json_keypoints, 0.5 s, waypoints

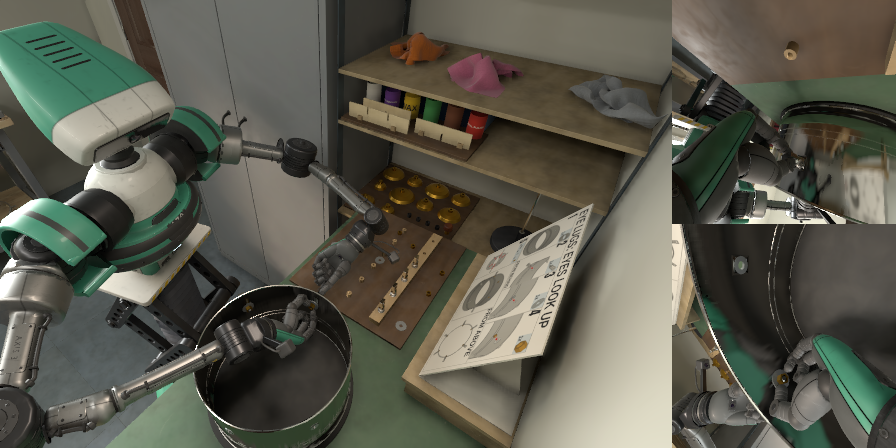R 450 -28 115, 15 99 -1, 35 -6 -93, 10, tips 18 29 106, 17 65 108, 6 43 73, -10 40 63, -21 39 58. L 457 16 115, -15 -99 -2, 63 -11 77, 0, tips 16 -38 124, 18 -53 126, 6 -45 63, -10 -43 56, -22 -42 51. Base. Camera 664 -485 833, -24 70 -68, 95 32 0
{"right": {"points": [432.2, -147.0, 115.9, 444.7, -27.4, 128.5, 455.1, -29.3, 100.7], "thumb": [17.8, 29.1, 106.1], "index": [17.4, 64.9, 108.1], "middle": [5.9, 42.9, 73.4], "ring": [-10.1, 40.2, 63.5], "little": [-21.1, 39.0, 58.2]}, "left": {"points": [474.8, 134.5, 116.8, 463.3, 14.8, 122.5, 450.6, 17.0, 107.2], "thumb": [16.3, -38.3, 124.0], "index": [18.2, -52.7, 125.8], "middle": [6.3, -44.6, 63.3], "ring": [-9.7, -42.8, 56.0], "little": [-22.0, -41.8, 50.7]}, "base": [0.0, 0.0, 0.000]}

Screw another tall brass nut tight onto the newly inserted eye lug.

{"right": {"points": [431.3, -147.5, 114.8, 441.1, -27.4, 125.7, 458.7, -30.4, 101.6], "thumb": [17.6, 28.9, 106.2], "index": [17.1, 64.6, 108.0], "middle": [5.8, 43.1, 73.7], "ring": [-10.0, 40.2, 65.5], "little": [-20.9, 39.0, 59.3]}, "left": {"points": [475.6, 133.9, 116.2, 465.8, 13.9, 119.7, 447.7, 16.8, 111.6], "thumb": [18.6, -52.2, 119.0], "index": [19.5, -38.5, 119.6], "middle": [6.3, -44.6, 63.2], "ring": [-9.8, -42.9, 55.8], "little": [-21.4, -42.0, 51.4]}, "base": [-0.2, 0.1, -0.001]}
